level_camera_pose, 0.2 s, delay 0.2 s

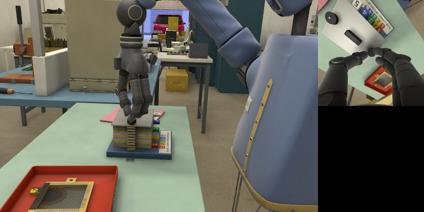R -71 245 752, 0 100 0, 60 0 -80, 18, tips 0 -20 175, 15 15 175, -15 24 178. Base. Camera 379, 1 29 96, 100 -3 0
R482561438500600500560500420018t500500500i500500500m500500500 B500500500

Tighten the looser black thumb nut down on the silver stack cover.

R482549438500600499560500420048t500484501i500519502m500511500
